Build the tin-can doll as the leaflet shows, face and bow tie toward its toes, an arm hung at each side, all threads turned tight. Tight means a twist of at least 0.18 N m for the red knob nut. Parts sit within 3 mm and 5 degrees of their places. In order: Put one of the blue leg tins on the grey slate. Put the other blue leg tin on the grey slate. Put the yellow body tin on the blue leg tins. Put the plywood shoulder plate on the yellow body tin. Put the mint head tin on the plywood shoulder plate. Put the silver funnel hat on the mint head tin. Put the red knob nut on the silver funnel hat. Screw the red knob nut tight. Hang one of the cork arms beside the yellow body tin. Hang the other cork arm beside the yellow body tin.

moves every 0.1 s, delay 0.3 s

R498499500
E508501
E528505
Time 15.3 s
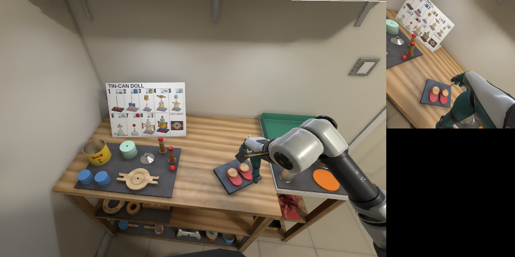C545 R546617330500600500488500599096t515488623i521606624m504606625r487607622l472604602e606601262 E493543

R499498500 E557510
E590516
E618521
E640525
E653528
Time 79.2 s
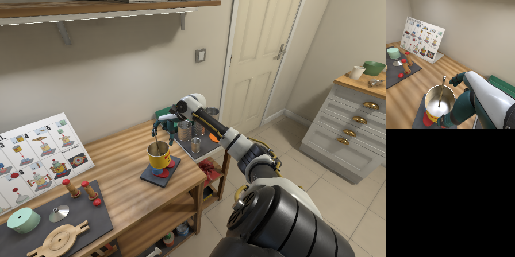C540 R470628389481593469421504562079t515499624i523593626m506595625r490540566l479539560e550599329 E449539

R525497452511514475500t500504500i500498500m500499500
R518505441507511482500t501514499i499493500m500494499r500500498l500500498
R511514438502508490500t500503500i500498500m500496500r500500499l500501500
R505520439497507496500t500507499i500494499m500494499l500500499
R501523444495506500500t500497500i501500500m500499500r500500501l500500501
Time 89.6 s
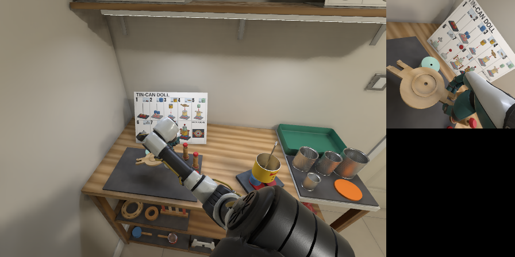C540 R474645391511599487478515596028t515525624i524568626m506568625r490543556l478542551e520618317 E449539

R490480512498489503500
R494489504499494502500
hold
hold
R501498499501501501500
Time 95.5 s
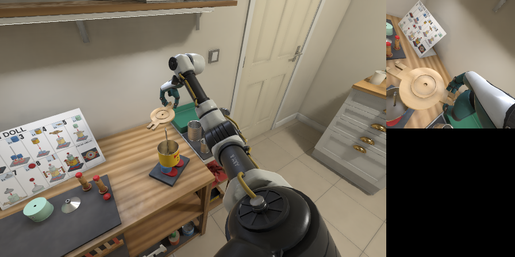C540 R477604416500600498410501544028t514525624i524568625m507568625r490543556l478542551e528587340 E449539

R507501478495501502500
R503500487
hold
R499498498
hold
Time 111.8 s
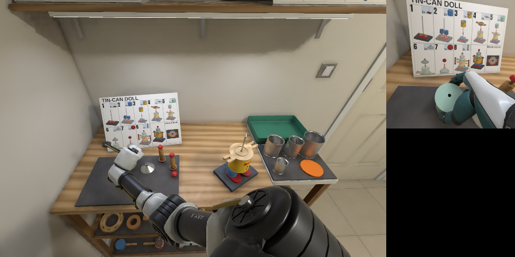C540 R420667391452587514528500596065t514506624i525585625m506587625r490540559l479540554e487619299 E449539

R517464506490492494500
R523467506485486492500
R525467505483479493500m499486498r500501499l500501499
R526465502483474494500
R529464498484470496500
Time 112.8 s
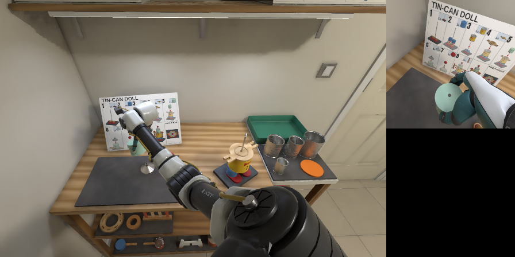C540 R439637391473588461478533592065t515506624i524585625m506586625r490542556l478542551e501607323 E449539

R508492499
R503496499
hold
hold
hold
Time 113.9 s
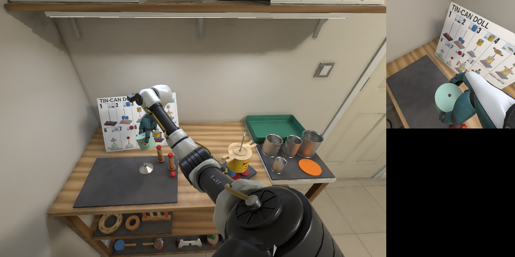C540 R448629390485585449454540579065t515506624i524585625m506586625r490542556l478542551e507602328 E449539

B500500433
B500500436
B500500443
B500500455
B500500469
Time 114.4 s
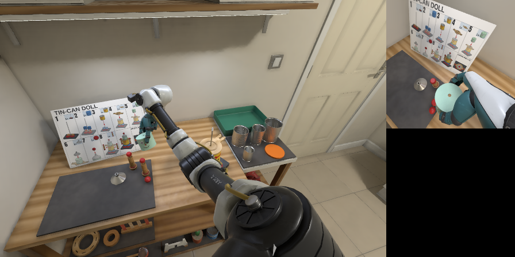C540 R448629390485585449454540579065t515506624i524585625m506586625r490542556l478542551e508602328 E449539

B500500486
hold
hold
hold
hold
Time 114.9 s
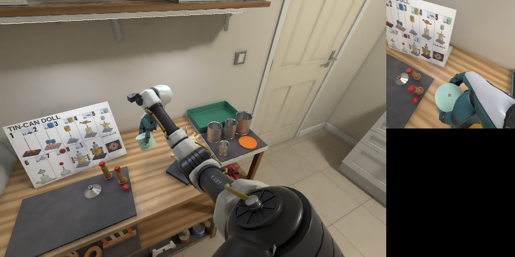C540 R448629390485585449454540579065t515506624i524585625m506586625r490542556l478542551e505602329 E449539

Rt504532496i498483499m500486498r500501500
hold
hold
R508493501500495500500
R516487504500490501500
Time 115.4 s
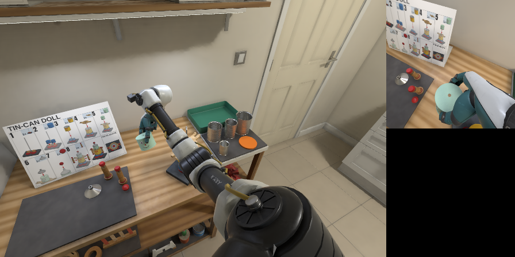C540 R448629390485585449454540579065t516506624i524586626m506586625r490543556l478542551e505602329 E449539

R529477510500483504500
R538470513501477506500
R545464514502474509500t501532495i498483498
R547463512503473511500
R546461511505474515500
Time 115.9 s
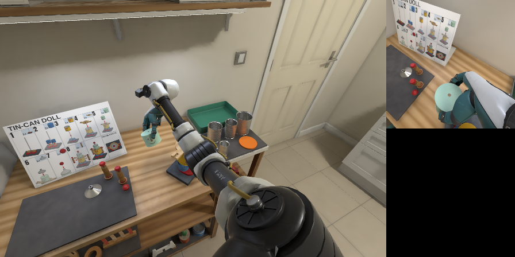C540 R459622394493584447437538568065t516506624i524586626m506586625r490543556l478542551e512596334 E449539

R542460511507475518500
R539463507506478519500
R535470501504482517500
R528479497502488512500
R519487496500492507500t500531496m501485498
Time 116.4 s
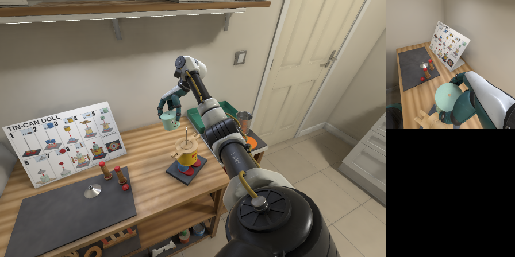C540 R480604400493587452407512534065t516506624i523586625m506587625r490543556l478542551e526581342 E449539

R509493496
hold
R500498497
hold
hold
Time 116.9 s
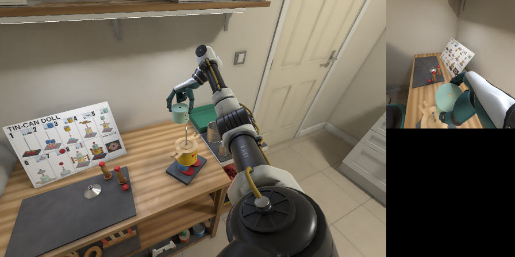C540 R488598400489587452402500522065t514506624i524586625m506587626r490543556l478542551e531576344 E449539

hold
R501498497
R501498496
R501498496
hold
Rt503532495
hold
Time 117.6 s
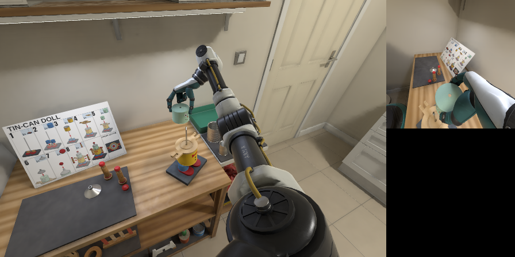C540 R489598399489587452402500522065t514506624i524586625m506587626r490543556l478542551e532577344 E449539

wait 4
R505498491501501500500
R510498484
R515498477502502500500
R515500474502503501500
R511508478
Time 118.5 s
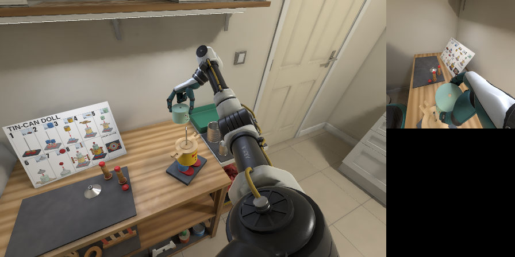C540 R490598398489587452403500523065t515506624i524586625m506587626r490543556l478542551e539579342 E449539

R505518487
R500526495
R499529499
R499524499
R500518499
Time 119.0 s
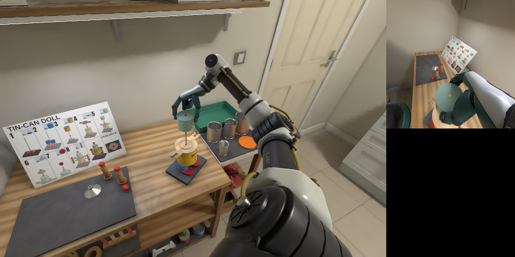C540 R494604390487588455403499525065t515506624i524586625m506587626r490543556l478542551e558577337 E449539

R500512498
R500509498
R500507498t504532496m499485497
R500505499
hold
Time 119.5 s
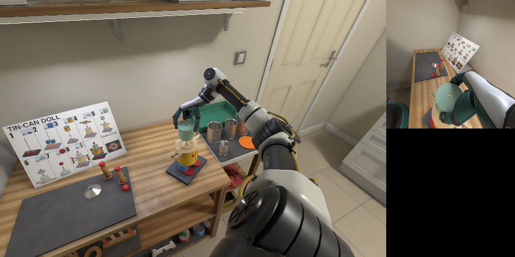C540 R494615390487588454403499525065t515506624i524586625m506587626r490543556l478542551e558581335 E449539

hold
hold
Rt501532496
hold
hold
R499498499
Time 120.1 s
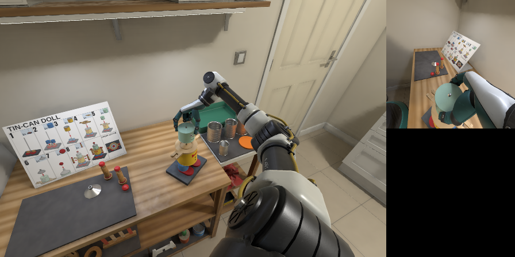C540 R494617390487588454403499525065t516506624i523586625m505586625r490543556l478542551e557582335 E449539

hold
hold
Rt500532496i499483499m501486498
hold
R500499498
R500505498
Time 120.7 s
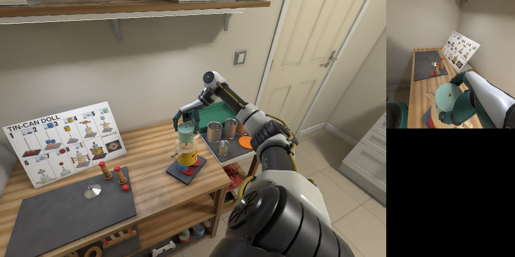C540 R494617390487588454403499525065t516506624i523585625m505586625r490543556l478542551e557582335 E449539

R500512498
R500517498
R500518499
R499515498
R499511498t503532495
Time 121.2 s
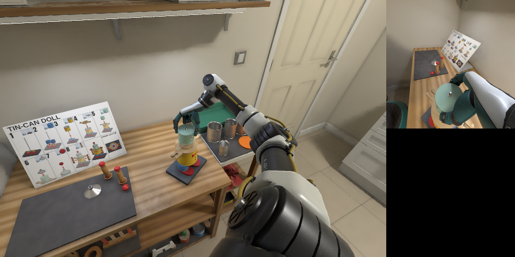C540 R494621390487588454403499525065t514506624i524585626m506587625r490543556l478542551e556584335 E449539

R500507498
R500505498
hold
hold
R500499499
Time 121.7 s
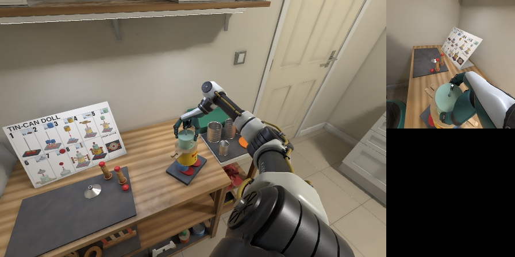C540 R494628390487588454403499525065t514506624i524586626m506587625r490543556l478542551e555587334 E449539

Rt504532496
hold
Rt501516499i499491499m500492499
Rt499500500i500499500m500500501
Rt499498500i500502500m500502500
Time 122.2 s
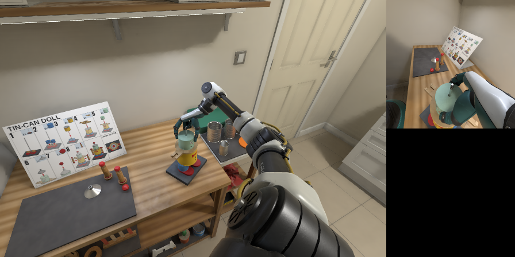C540 R494628390487588454403499525065t515506624i524586626m506587625r490543556l478542551e554587334 E449539

Rt499496500i500504500m500504500
R500498498t499490499i500511500m500511499r500499502l500499501
Rt500488499i499511500m500513499r500498504l501497503
Rt500492500i500509500m500508500r500499503l500498504
Rt501498501i500503500r500499506l501498506
Rr500499505
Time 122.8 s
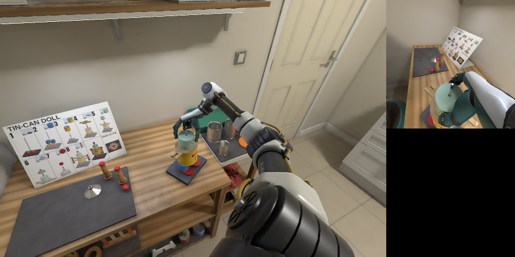C540 R494628390487588454403499525086t514496624i524596626m506597625r490542558l478541552e555587334 E449539

Rr500499505l501500504
R500493500t500501500r500500502l500500502
R501483502r500500502l500500502
R502475504
R502474504
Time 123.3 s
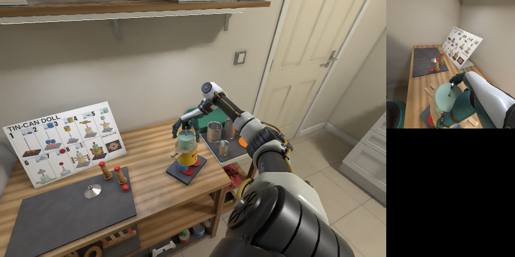C540 R494627390487588454403499525091t515494625i524599626m506600626r490540565l479539558e555587334 E449539

R501481502
R500490500
hold
hold
R494492492502496498500t500506500i500495500m500495500
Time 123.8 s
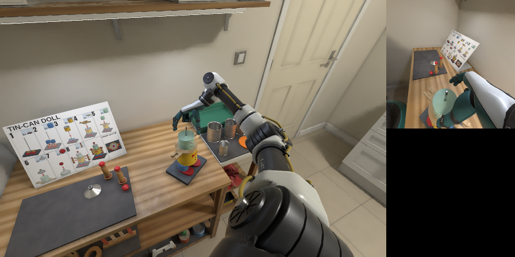C540 R495618392487588454403499525090t515494624i524599626m506600626r490540566l478539560e554583336 E449539

R487485483506492496500t500512500i500489500m500489500
R475482472511488494500t500512500i500489500m500489500
R464484464514486494500t500511500i500490500m500489500
R451495465514487498500t500512500i500489500m500488500
R443508473512490503500t500512500i500489500m500488500
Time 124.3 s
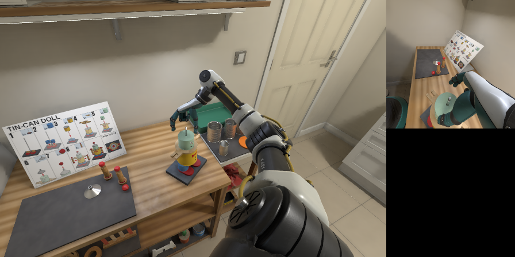C540 R490615387496592460401502516071t515504625i524590626m506590626r490540566l478539560e555583335 E449539

R439519482509495508500t500510500i500489500m500488500
R438523487506499510500t500509500i500488500m500488500
R439524489504501510500t500508500i500494500m500494500
R439524487502502509500t500503500i500495500m500495500
R438522484501502507500t500503500
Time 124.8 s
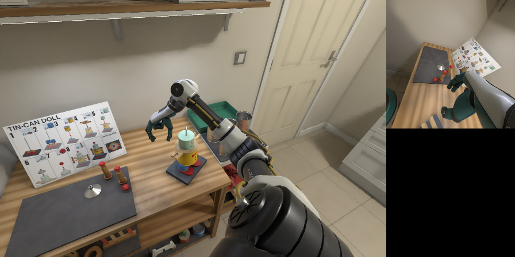C540 R463620376495597478400495502039t515519625i524574626m506573626r490540566l478539560e539600332 E449539

R438520481501502504500t500502499i500496499m500497499
R437518479500502502500t500502500i500499500m500500499
R438517477500503500500
R438518476501503498500i500501500m500501500
R439520476503503496500
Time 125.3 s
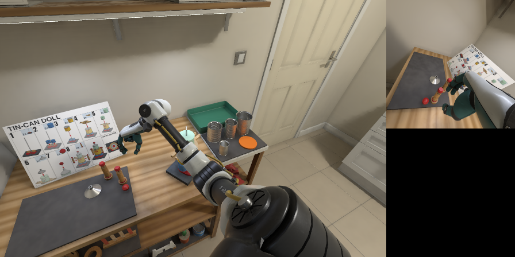C540 R431631369485597480401485505027t515525624i524567625m506567625r490540566l478539560e509613320 E449539

R442524477506502494500
R445528478508502493500
R454530481511502493500
R465529484512501493500
R477523489510500495500
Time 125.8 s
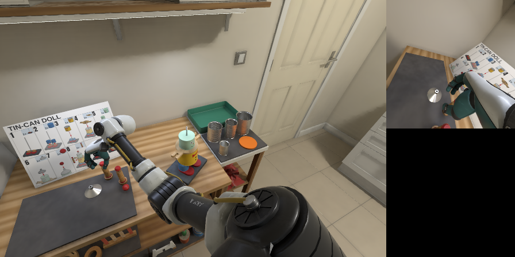C540 R401643358491599485401492508028t515525625i524568625m506569625r490540566l478539560e481610306 E449539

R486515493508499497500
R495507496505500498500
hold
R500499499
hold
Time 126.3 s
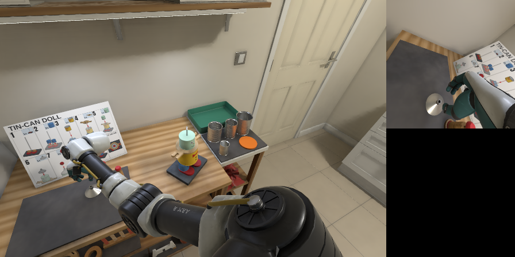C540 R390654354500600500400500508028t515525625i524568625m506569625r490540566l478539560e471606299 E449539

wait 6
R501499499
hold
hold
R500498499
hold
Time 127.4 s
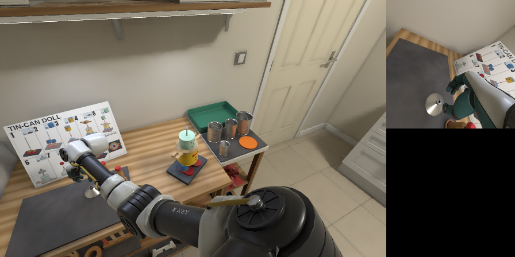C540 R390654354500600500400500508028t515525625i524568625m506569625r490540566l478539560e471606298 E449539

hold
R500509499
R499520500
R499528500
R499529500
R500525499
R500516499
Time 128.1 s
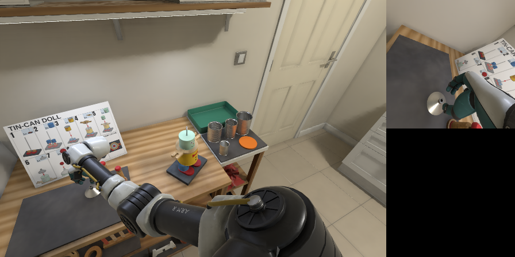C540 R389661354500600500400500508028t515525625i524568625m506569625r490540566l478539560e470605300 E449539

R500507498
hold
hold
hold
hold
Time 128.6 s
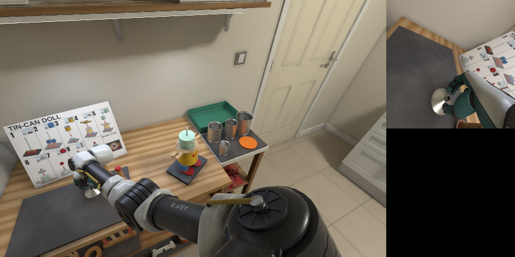C540 R389669354500600500400500508028t515525625i524568625m506569625r490540566l478539560e469603301 E449539

Rt500506500i500495500m500496500
hold
Rt500506500i500495500m500496500
Rt500505500i500495500m500496500
Rt500505500i500495500m500496500
Rt500505500i500495500m500496500
Rt500505500i500495500m500495500
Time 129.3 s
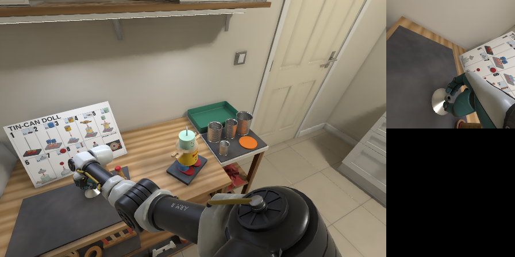C540 R389669354500600500400500508018t515531625i524563625m506564625r490540566l478539560e469603301 E449539

Rt500500499i500498500m500496500
Ri499500499m500495500
Rt500504499i499497499m500499500
Rt501510498i499496499m500499499r500500498l500500498
Rt500510498m500500499r500500497l501500497
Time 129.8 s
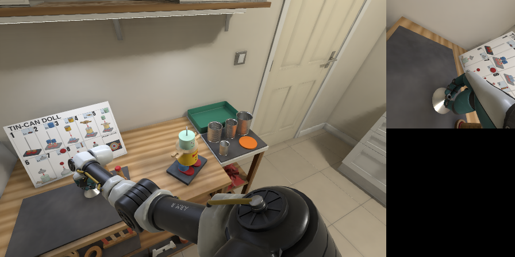C540 R389669354500600500400500508009t515534625i524558626m506559625r490540566l478539560e469603301 E449539

Rt500508498
Rm500498499r500500497l501501497
Rr500500497
R500498499
Rr500501498l500501498
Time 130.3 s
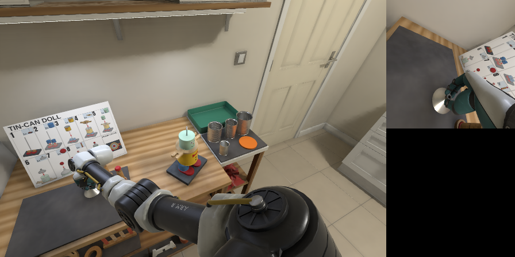C540 R389669354500600500400500508008t515536625i524558626m506559625r490540563l479539557e469603301 E449539

Rt501507498m500497499
R501497499
R501489499r499501499
R500478499500499500500i499496499
R498463501500498501500r500501499
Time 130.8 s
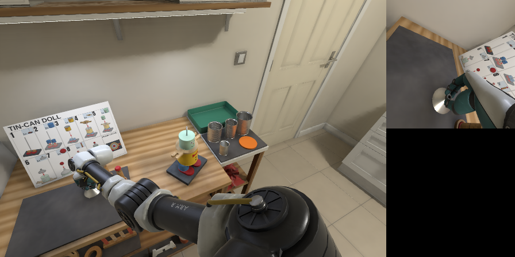C540 R389669354500600500400500508008t515536625i524558626m506559625r490541560l479541554e469603301 E449539

R496452504500497503500
R497443510499495505500
R500440515498492506500t501508498i499495498r500500499l500500499
R512445522497491505500
R526455527496491503500
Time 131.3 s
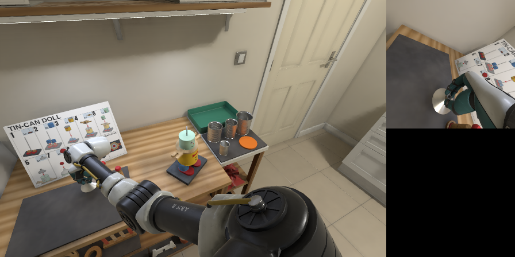C540 R388654356497600500400497505007t515536625i524558626m506559625r490542559l479541553e470603302 E449539

R542471530495492500500r499501499
R552485530495494498500
R557491529495496497500
R558490528496497497500
R558484526497497498500
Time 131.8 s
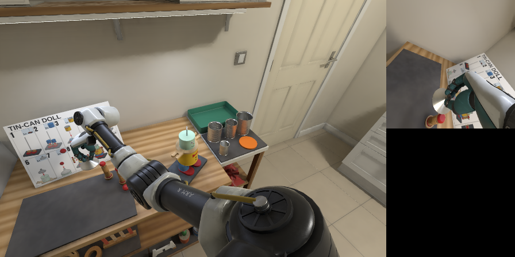C540 R400633368492599493401492491007t515536625i524558626m507559625r490542558l478541553e478598317 E449539

R557479524498496499500
R555474522499495500500
R555470521500495501500m499496498
R555470520501496501500
R555471519502497500500
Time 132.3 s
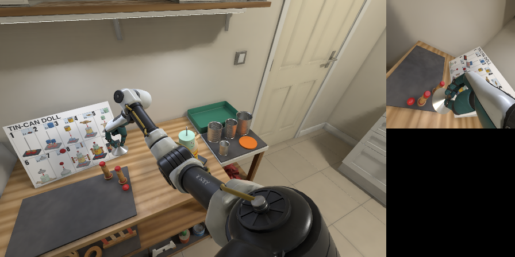C540 R429626382496599488401494485007t515536625i524558626m507559625r489543558l478541553e496596329 E449539

R557473518503497499500
R558475516503498499500
R559476514503498498500
R558477511503497497500
R553478508503497497500
